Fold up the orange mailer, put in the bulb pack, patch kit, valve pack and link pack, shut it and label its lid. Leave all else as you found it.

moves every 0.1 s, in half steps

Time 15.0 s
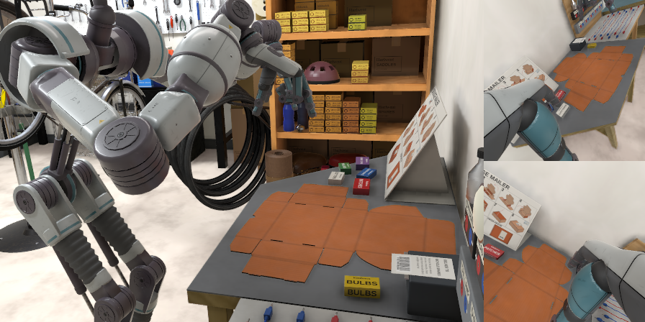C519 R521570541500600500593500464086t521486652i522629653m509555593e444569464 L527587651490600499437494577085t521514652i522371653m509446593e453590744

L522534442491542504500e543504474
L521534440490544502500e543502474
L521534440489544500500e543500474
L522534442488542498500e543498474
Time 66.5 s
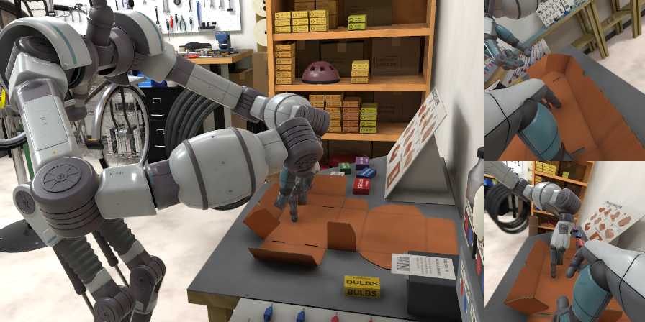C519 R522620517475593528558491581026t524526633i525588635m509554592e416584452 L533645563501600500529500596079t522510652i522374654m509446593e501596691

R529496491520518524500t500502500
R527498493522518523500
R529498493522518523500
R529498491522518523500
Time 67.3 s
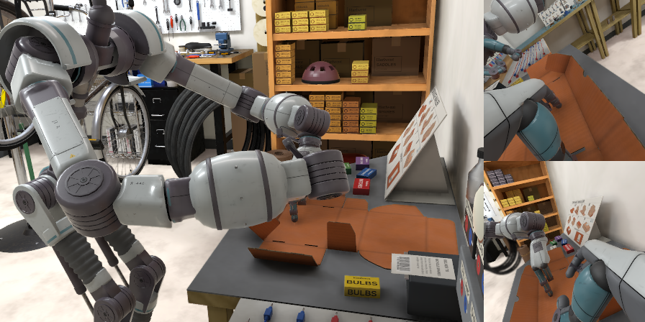C519 R532617516458567561579493561024t524527633i525588635m509554593e424588459 L533645564501600500529500596079t521509652i522374654m509446593e501596690

R527500491522518523500
R525500492522518523500e508508510
R526502494520518524500
R525500492520518522500
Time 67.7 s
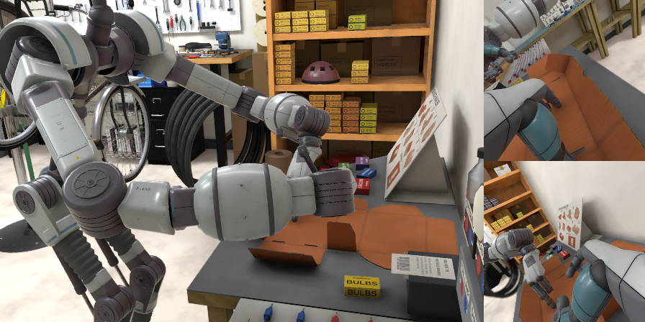C519 R536615515458550575587499550024t524527633i525588635m509554593e426589461 L533645563501600500529500596079t521509652i522374654m509446593e501596690

R517502495513512516500
hold
Li504517504
hold
hold
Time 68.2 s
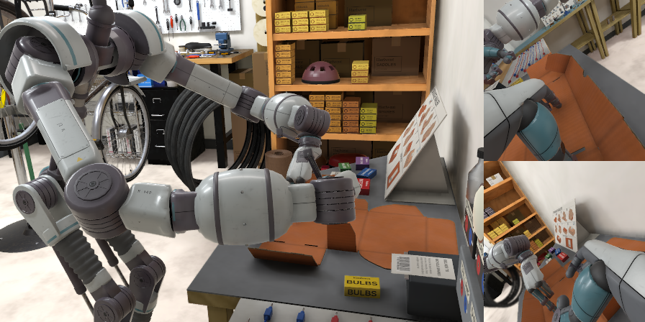C519 R538615515458545579589501546024t524527633i525588635m509554593e426591462 L533645564501600500529500596079t521509652i521374654m509446593e501596690

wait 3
Rt505503502i500506503m500500502
Rt526515505i501531509m499500523
Rt551537499i508561503m497541558
Rt557559483i515574485m498605550
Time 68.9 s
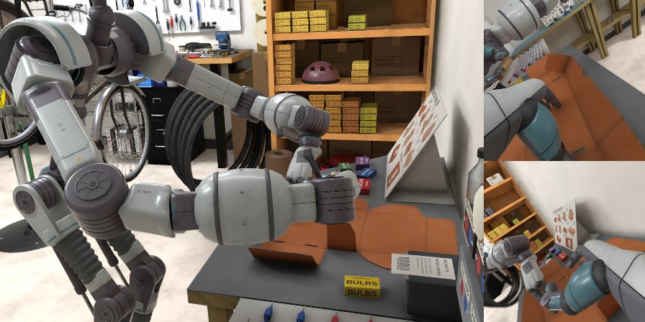C519 R538615515458545579589501546027t550541639i526620645m507557621e426591462 L533645564501600500529500596079t521509652i521374654m509446593e501596690

Rt539566467i515559473m500629509 Lt499495501i505517504
Rt517547472i514533474m502600471
Rt502523485i509512486m502544470
Rt496509496m501515484
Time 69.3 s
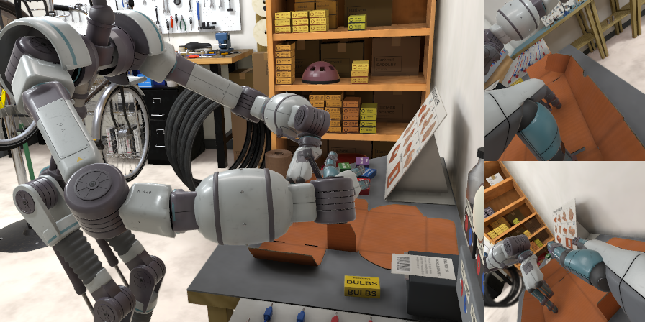C519 R538615515458545579589501546060t592605608i546680616m508691625e426591462 L533645564501600500529500596079t521509652i521374654m509446593e501596690

hold
Rt498502499
Rt499501499
hold
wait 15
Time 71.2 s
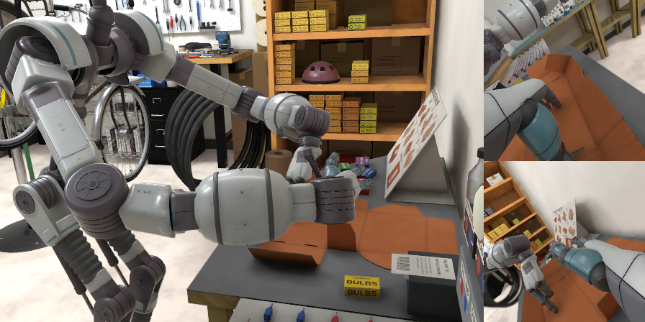C519 R538615515458545579589501546059t588608607i547680615m508694620e426591462 L533645564501600500529500596079t521509652i521374654m509446593e501596690

R514514503511508511500i500497504m500499501 L499536507
R527526509519516520500i499493509m500495506 L499540507
R533536513524518527500i499489512m500491511
R535534512523518525500i498487513m500488513
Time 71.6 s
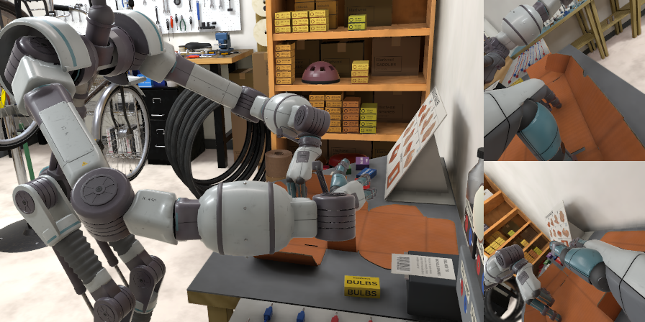C519 R542618517461529587592508538052t588608607i546671625m508688628e428594465 L533645563501600500529500596079t522509652i522374654m509446593e501596690

R530536511522518523500i498486512m500485514
R528538510519516520500i498483513m500485513 L497542508
R520546507513512516500i497478514m500481514e503520518 Lt499495501
R516554507509508512500i498486509m500476514e506518519
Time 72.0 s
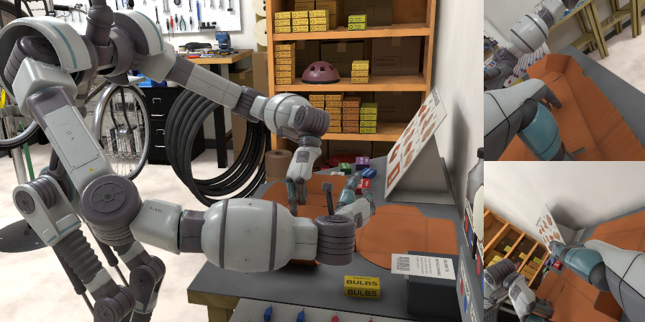C519 R546625520467514593594516531030t588608607i543649642m508667646e429600471 L533645564501600500529500596079t521509652i521374654m509446593e501596690

R511564500i498486507m500481510e508518520
R507564501i498489504m500486506e510518524
R504542499i500499500m500498501
R504518499t498502499i499495502m500493503
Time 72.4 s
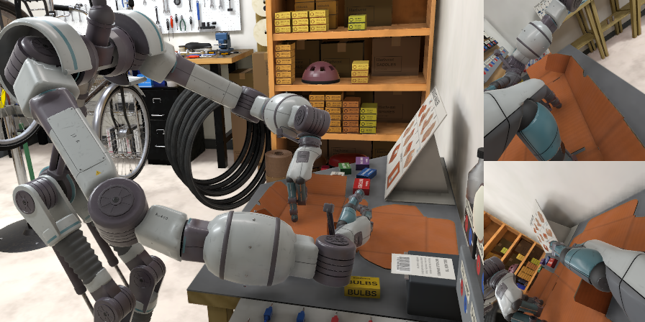C519 R547635520468512594594517530016t588608607i541638647m508650654e431603475 L533645563501600500529500596079t522510652i522374654m509446593e501596690

Rt496504499i499490503m500488505
R504504500500500500500t494505498
Rt502499500i500501500m500499500
Rt504497501i501505498
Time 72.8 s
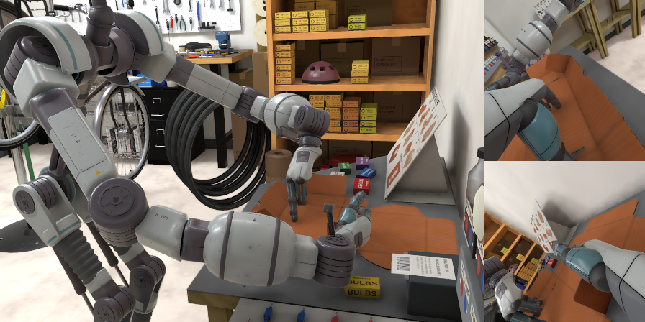C519 R547635520468513594594517529006t586611606i540632649m508641658e431603475 L533645563501600500529500596079t521510652i521374654m509446593e501596690

R504502499
hold
Ri500501500
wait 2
R498504501
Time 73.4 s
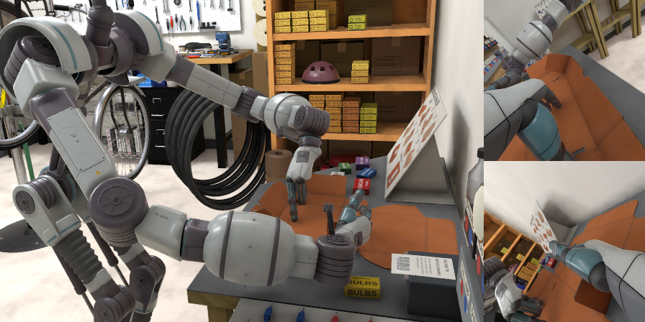C519 R547635520468513594594516529012t589608607i541636647m508644656e431603475 L533645563501600500529500596079t521510652i521374654m509446593e501596690

R489502504500500500500
R483502507499500498500
R481502507497500499500
R476500505495496493500
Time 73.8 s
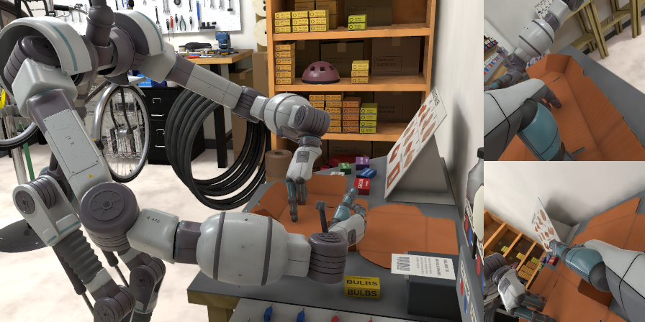C519 R543634521468514594594516529012t589608607i541636647m508644656e427604472 L533645563501600500529500596079t521510652i521374654m509446593e501596690

R469496504490488487500
R461498505488482481500
R456500503487478479500
R455504501488478477500e484492483
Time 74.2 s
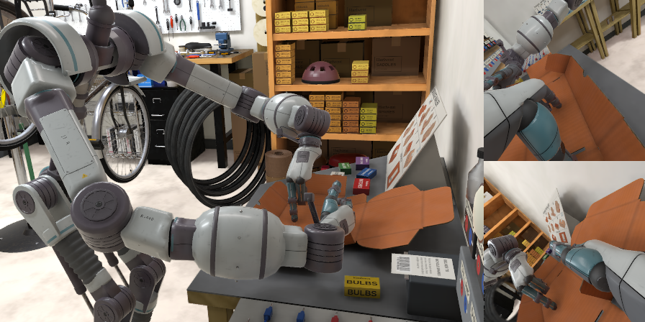C519 R535633521459528587591505541012t589608607i541636647m508644656e424603469 L533645563501600500529500596079t522510652i522374654m509446593e501596690

R455508501490478474500
R455512501491478473500
R455518501491478473500
R466518501494482481500
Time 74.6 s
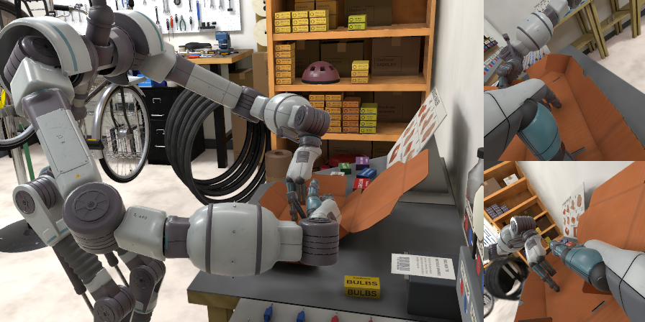C519 R526635521454543577583491555012t589608607i541636647m508644656e421602467 L533645563501600500529500596079t521510652i521374654m509446593e501596690

hold
hold
Lt500495501
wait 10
Rm500499500
hold
hold
hold
Rm500501500
hold
hold
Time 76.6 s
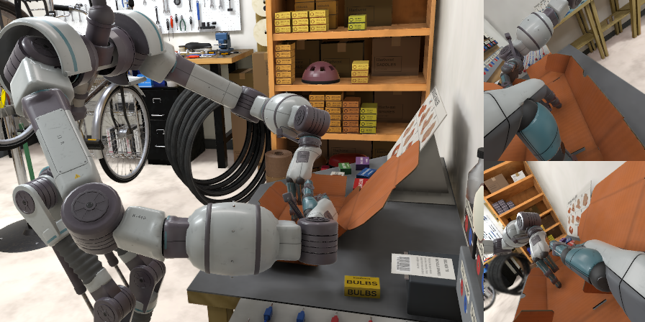C519 R525635521453545576582490557012t589608607i541636647m508645656e421602467 L533645563501600500529500596079t522510652i521374654m509446593e501596690

R486518497501490493500
R471526497501482482500
R461532499501478480500
R461536500500480485500
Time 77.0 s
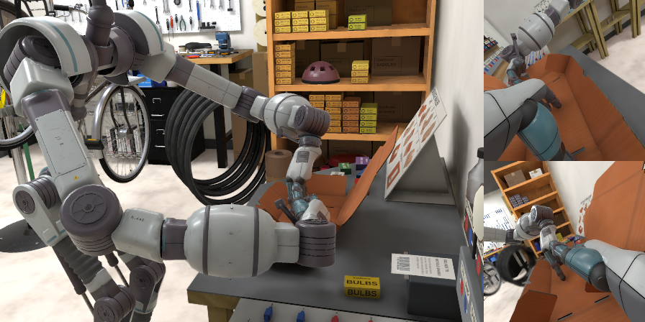C519 R519638520451552570573480566012t589608607i541636647m508645656e420603467 L532645564501600500529500596079t521509652i521374654m509446593e501596690

R464542502502484488500
R467546503501486493500e490510502
R475546503502490499500
R487544501502494506500
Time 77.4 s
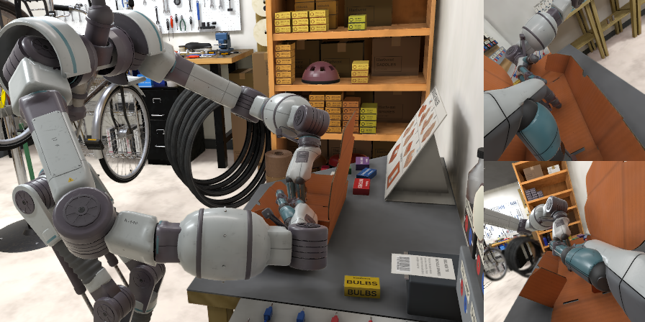C519 R513643521451559565564474572012t589608607i541636647m508645656e417604466 L532645564502600500529500596079t521509652i521374654m509446593e501596690

R498538501
hold
R506526498m500499501
Lt502495501
Li506517504
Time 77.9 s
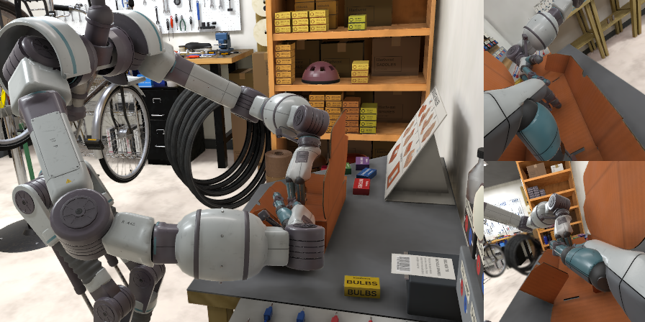C519 R512644521453561564563473573012t589608607i541636647m508644657e415605466 L532645564502600500529500596079t521509652i521374654m509446593e501596690

hold
hold
Lt503496501
Rm500500499 Li507517504
hold
hold
hold
hold
hold
Lt503496501
hold
hold
Rm500500501
hold
hold
hold
Rm500499500
hold
hold
Lt504496501i507517504
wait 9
Rm500500499
hold
hold
hold
hold
Rm500500501
hold
Rm500500501
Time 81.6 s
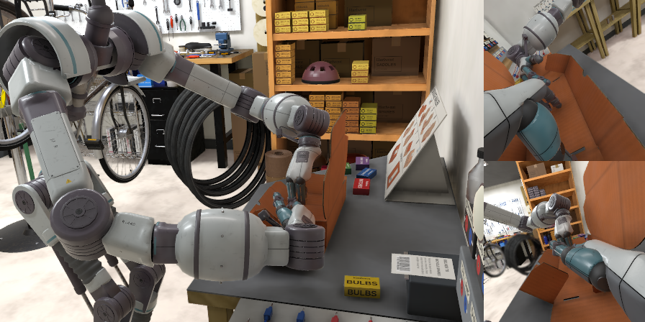C519 R512644521453561564563473573012t589608607i541636647m508645656e415605466 L533645564502600500529500596079t522509652i522374654m509446593e501596690

hold
hold
hold
hold
hold
Rm500499500
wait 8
L498522505t503494502i506520505
L499502507t503496501i506518504
L500484504t502500499i506514503
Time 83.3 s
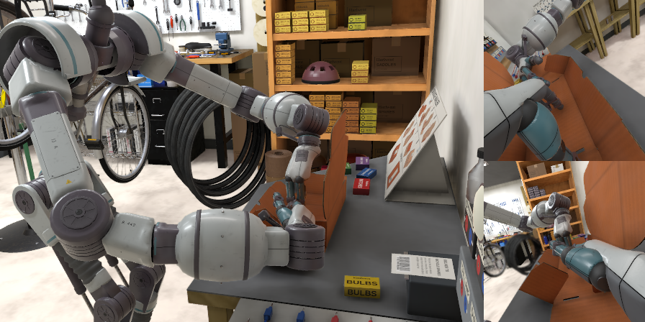C519 R512644521453561564563473573012t589608607i541636647m508644656e415605466 L532644564501600502530498596070t524505653i526384657m509446593e501596690

L500466504t499496502i500508502e518472497
L492438501t497494501i495497499
R503524497 L479420502t497490501i494498498
L452434493501498502500t499492499i497502497
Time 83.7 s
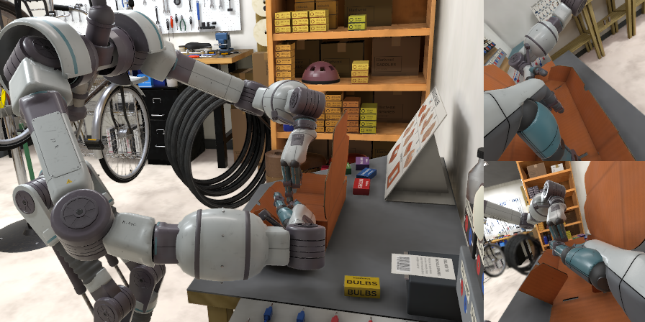C519 R513644521453561564563473573012t589608607i541636647m508644656e415605466 L529633565502600504530495595062t522500654i523388657m509446593e504590691

L428464486499498503500t500494499
L409490476497498503500t500493499i500499497
L403500472497498503500t500491500i500501499
L401504468495498504500t499489500i499506500
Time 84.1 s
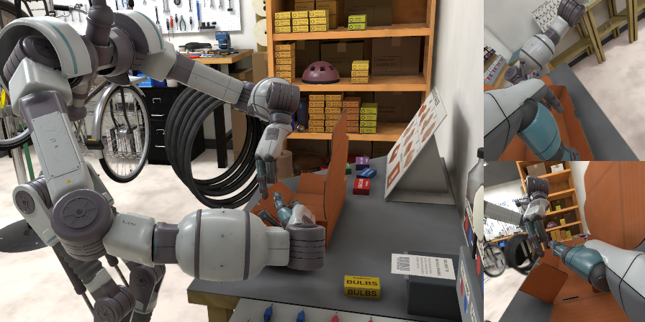C519 R512644521453561564563473573012t589608607i541636647m508644656e415605466 L509627560501600502528497596051t522489653i522389655m509446593e503592692

L406512471495498504500t500489500i500510500
L434530479t500490500i500511500e487522499
L461552490t500491500i500511500
L485568500t499492500i500511500
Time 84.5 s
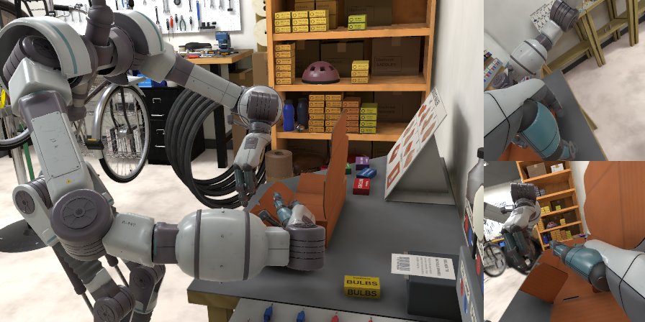C519 R512644521453561564563473573012t589608607i541636647m508644656e415605466 L497631557501600501528499596034t522478654i521401655m509446593e500596691

L496570500t500492500i501511500
L513548495t500492500i501511500
Rm500501500 L530518488t501496499i501506499
L537492485t501483496i502518496m500500497
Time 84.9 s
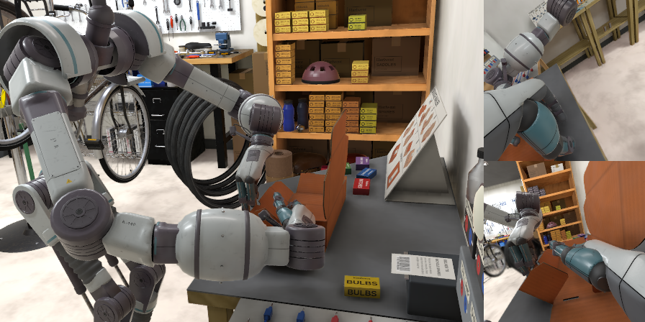C519 R512644521453561564563473573012t589608607i541636647m508644656e415605466 L498640557500600500528500596019t521469653i522414655m509446593e498600691

L536484488t500499500i500502500m500499500
L536480488t500499500i500501500
Rm500499500 L538482487t500491498i501509498m500500498
L539486484t502479494i503520494m500501496
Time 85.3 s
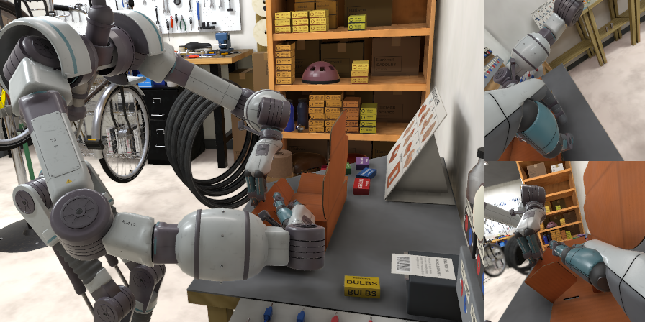C519 R512645521453561564563473573012t589608607i541636647m508645656e415605466 L505635554500600500528500596004t522459651i524425652m509446591e500598688

L541490484t501484496i502515496
Rm500499501 L543494485500498500500t500497499i500502500m500500496
L540498486t499505502i499493503m500500496
L528504489t498508502i498491503m500500496
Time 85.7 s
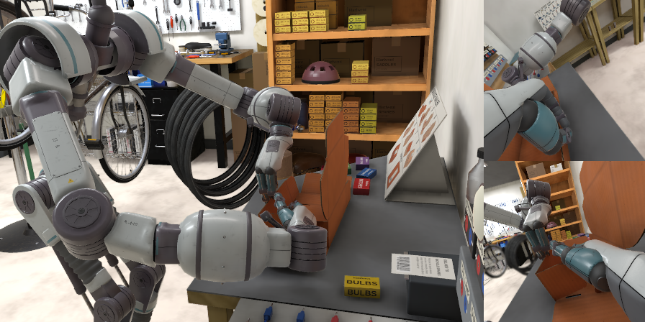C519 R513645521452560564563473573012t589608607i541636647m508644657e416605466 L511633552500600500527500596000t524453650i525433651m509446586e503596685

L517508493t498509502i498490503m500500496
Lt498508502i498490502m500500496
Rm499500500 Lm500499498
Lt500504501i499493501m500499501
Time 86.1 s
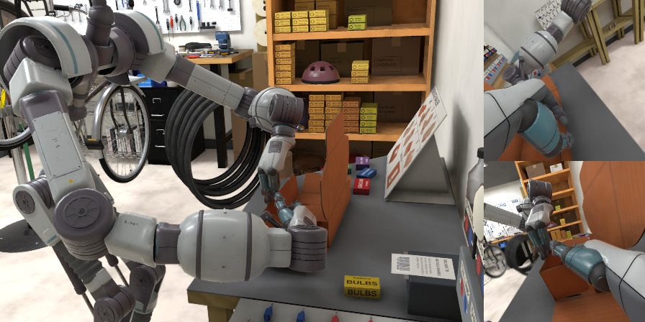C519 R513645521452560564563473573012t589608607i541636647m508644657e416605466 L513633552500600500528500596006t521462652i524425653m509446582e503596684

Rm499500499 Lt500505501i499490502m500500510
L507504497i498490502
L516504498i498490502
L520504496m500500503
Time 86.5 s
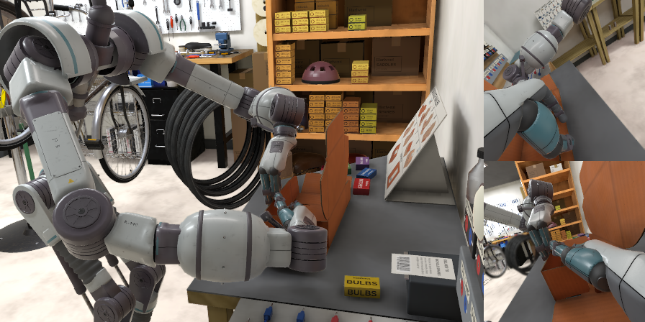C519 R513645521452560564563473573012t589608607i541636647m507644656e416605466 L514633552500600500528500596014t521466653i523417655m509446591e503596684

L514504497i499494501
Li499496500
Li499497500
Rm500500501 Li499498500
R502522499505500513500i500504499m500504499 Li499499500
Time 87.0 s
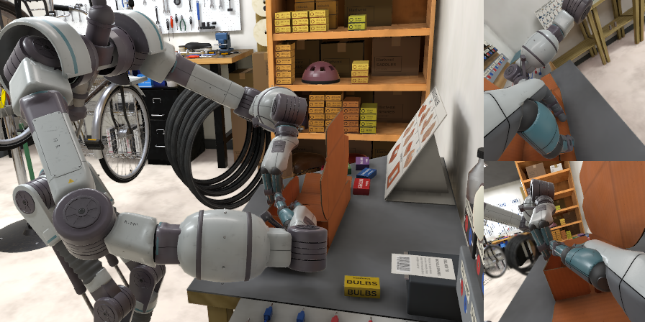C519 R513645521452560564563473573012t589608607i541636647m507645656e416605466 L515633552500600500528500596016t521467653i522414655m509446593e503596684

R505530496501500504500i501505498m501506498
R509540494497498493500m501506498
R510544494493498488500i500502499m500505498 Li499500500
R510542492491498488500
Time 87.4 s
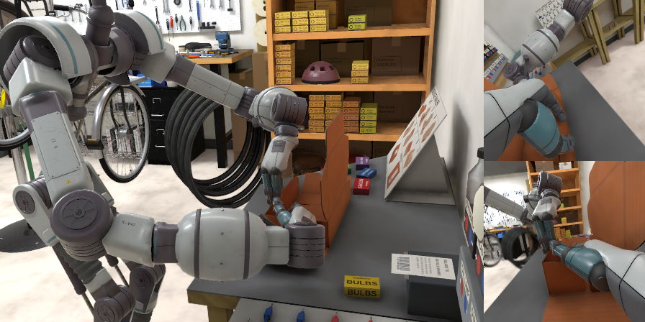C519 R515648520462571559558469575018t589608607i541641646m508652654e415605466 L515633552500600500528500596016t521467653i522415655m509446593e503596684

R508540493493500492500
R507538495498500494500 Li500500499
R505536496499500498500m500499501
R505534496501498502500m500498501 Li500501500
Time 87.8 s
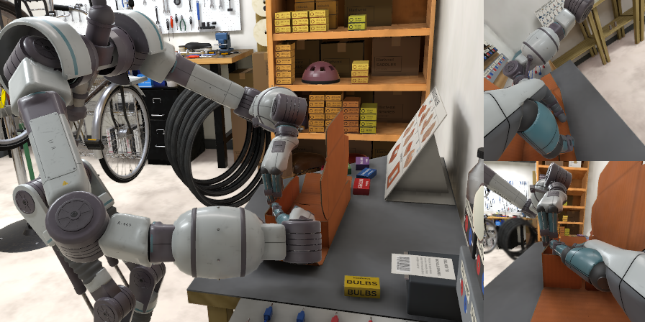C519 R517650519471579554553466578018t589609606i541641646m508653653e413606465 L515633552500600500527500596016t521467653i523416654m509446593e503596684

R503532497502500506500m500497501
R500530500504500509500t499499502
Rt499498503m499498501
Rt498497503
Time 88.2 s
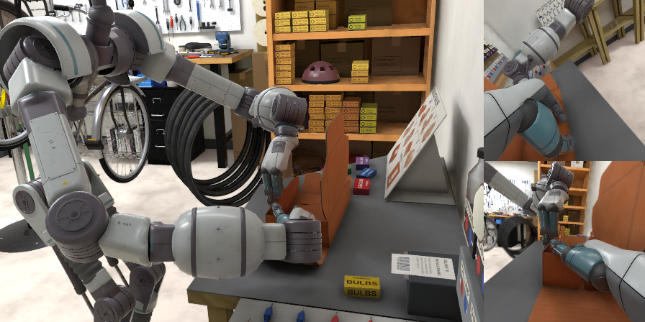C519 R517651518472579554552466578015t589610605i541641646m508650654e413606465 L515633552500600500527500596015t521467653i523416655m509446593e503596684

Rt498497504
L502502516496500501500t500496500i500504500
L500498549490498502500t500493500i501508500
Rt499497505 L504498574481496506500t500490500i501506500
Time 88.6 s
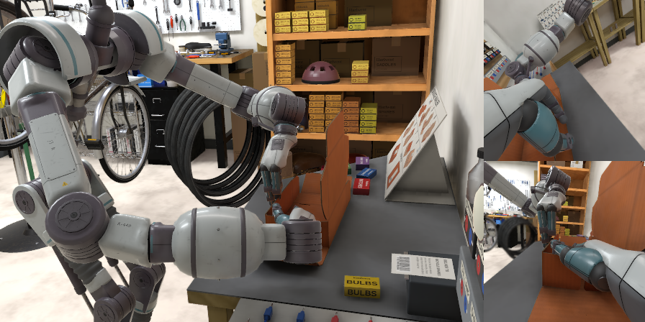C519 R517651518472579554553465578016t588610605i541641646m507650655e413606465 L515633555500600497527503596011t521464653i523420655m509446593e501596689

R498530501t499496505 L513500575471494507500t500495500i501506500e446496612
Rt500496505 L520506565465494510500t500496500i501505500
Rt500495505 L522508560462492509500t500497499i500505499
Rm500500499 L521510558461492509500t501488496i502513496m500500497
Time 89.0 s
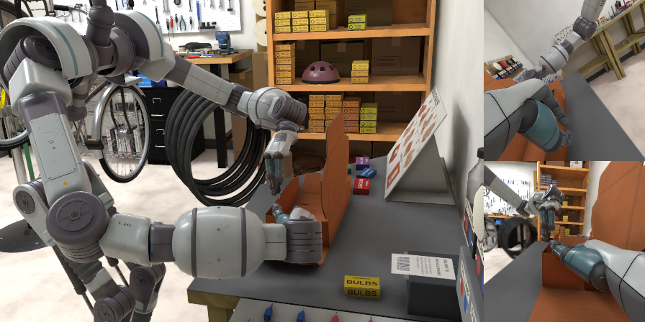C519 R517650518472579554553466578017t589609606i541641646m507650655e413606465 L517632569496597475522525594001t521457653i524427655m509446593e490596710

Rt499496505m501500499 L520510561461492509500t500500499i500501500m499500500
L523512562461492509500t501495499i501505499m500500499
Rt500496505 L522512560461492509500t501492498i502508497m500500497
L526512559462492509500t501487496i502513495
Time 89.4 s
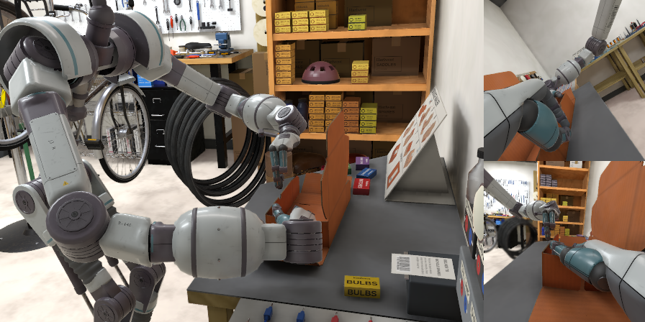C519 R517650518471579555553466578017t589608607i541641646m508650654e413606465 L520633580493586450515550585000t522451651i525434653m509446591e474598725

L530512559469492508500t499506502i499494502m500500502e435526531
Rm499500501 L541512553479496506500t499506502e458522513
L553512541488500503500e488514496
Rt499497504 L563512518496506501500e517514474
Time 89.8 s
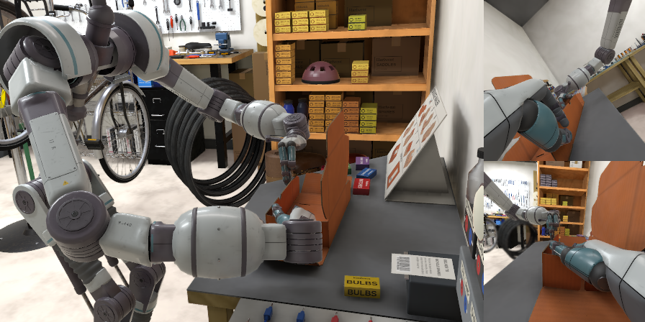C519 R517650518471579555553466578018t589607607i541641646m508650654e413606465 L528635592492577436511564576000t521455653i524428655m509446592e465603728

L568510492500510500500e542516453
L563508468501514502500e554520435
L556510456503514501500
L546512447502516499500i499499500
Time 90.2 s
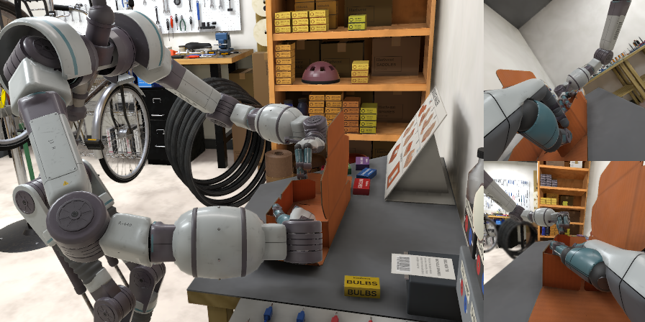C519 R517650518471579554553466578017t588608607i541641646m508650655e413606465 L538636587486576437517565574000t521456653i525429655m509446593e474607717

L533516437502516499500i499498500
Rt500497503 L516518433502516499500
L501518433502514499500i499497501
L484514438500514500500i499497501e525510449
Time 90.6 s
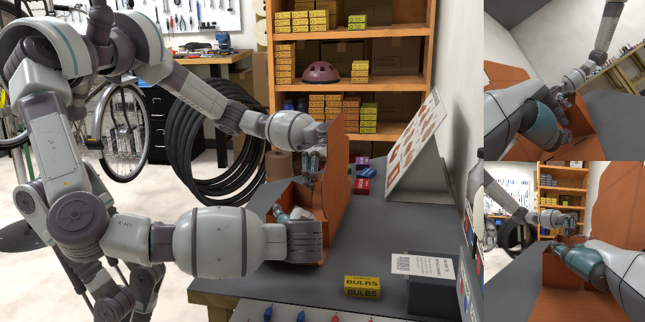C519 R517650518471579554553466578017t588608607i541641646m508650655e413606465 L541638574479577439526564572000t521456653i524428655m509446593e483611702

L470510445501514502500
Rt501496503 L461504455500514500500
L454504467502514499500
L463504478500510500500
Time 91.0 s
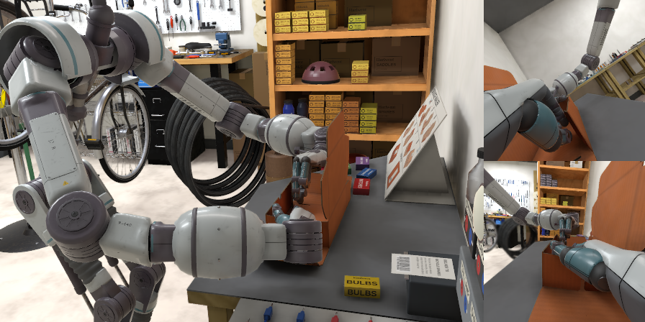C519 R517650518471579554553466578017t589608606i541641646m508650655e413606465 L532639566473577442533564569000t521456653i524427655m509446593e485612696

Rt501496504 L483504490501506502500
hold
Rt500497504
Rm500500499
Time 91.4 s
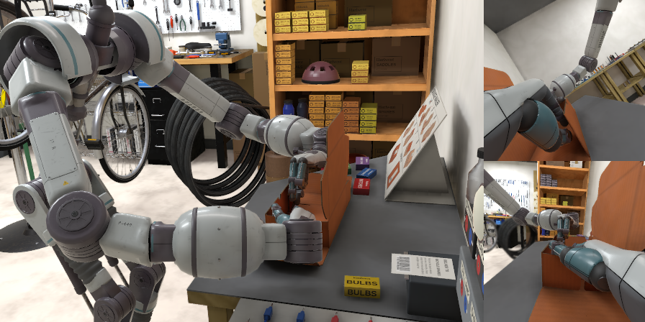C519 R517650518471579554553466578018t591607607i541641646m508650655e413606465 L530639565472577442534564569000t521456653i524427655m509446593e485613695

Rt498498504
L507504501500498500500
Rt497498504 L533504519500492500500
Rt497498504 L561502540500484500500i500500499e498486527
